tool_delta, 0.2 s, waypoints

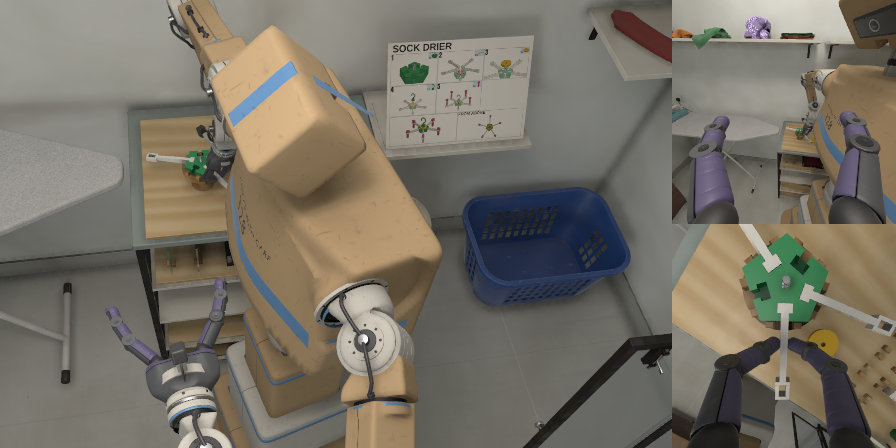R -161 1468 1149, -15 97 17, 69 -2 72, 6, tips 0 -12 145, 0 11 147. L -146 896 478, -31 7 95, 95 -6 31, 126, tips 0 75 146, 0 -74 147. Base. Camera 1567, 8 82 57, 100 -9 0

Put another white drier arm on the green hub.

R500500500500500500511t500493500i500507500 L500500500500500500500
